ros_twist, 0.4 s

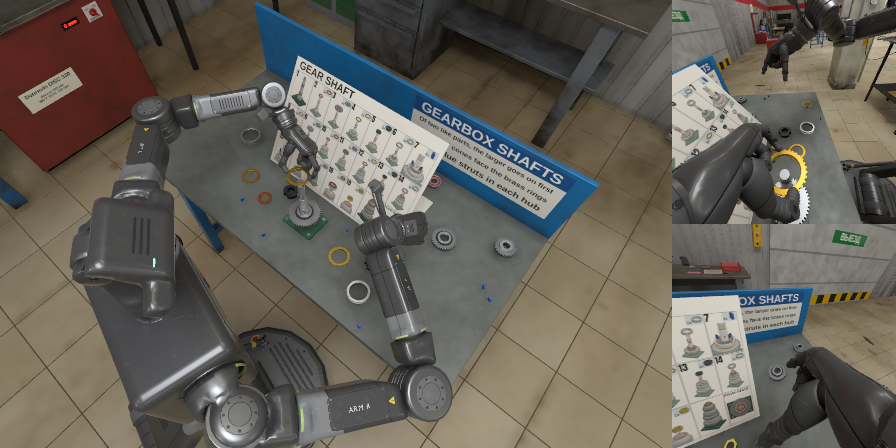R 549 -23 1054, 21 45 -87, 90 -43 0, 69, tips 15 -10 124, 15 104 124, 6 44 74, -10 40 66, -21 39 59. L 419 273 1029, -43 -29 -85, -56 83 0, 37, tips 16 -11 115, 15 -83 115, 6 -45 63, -10 -43 56, -22 -42 51. Base. Camera 124 -353 1924, 28 42 -86, 82 -57 -1

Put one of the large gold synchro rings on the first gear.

right_twist: {linear: {x: 0.000, y: 0.000, z: 0.000}, angular: {x: 0.00, y: 0.00, z: 0.00}}
right_gripper: {position: 0.069}
right_thumb: {thumb_x: 0.000, thumb_y: 0.000, thumb_z: 0.000}
right_index: {index_x: 0.000, index_y: 0.000, index_z: 0.000}
right_middle: {middle_x: 0.000, middle_y: 0.000, middle_z: 0.000}
right_ring: {ring_x: 0.000, ring_y: 0.000, ring_z: 0.000}
right_little: {little_x: 0.000, little_y: 0.000, little_z: 0.000}
left_twist: {linear: {x: 0.004, y: -0.005, z: -0.025}, angular: {x: -0.01, y: -0.01, z: 0.01}}
left_gripper: {position: 0.022}
left_thumb: {thumb_x: 0.000, thumb_y: 0.000, thumb_z: 0.000}
left_index: {index_x: 0.000, index_y: 0.000, index_z: 0.000}
left_middle: {middle_x: 0.000, middle_y: 0.000, middle_z: 0.000}
left_ring: {ring_x: 0.000, ring_y: 0.000, ring_z: 0.000}
left_little: {little_x: 0.000, little_y: 0.000, little_z: 0.000}
cmd_vel: {linear: {x: 0.000, y: 0.000}, angular: {z: 0.000}}
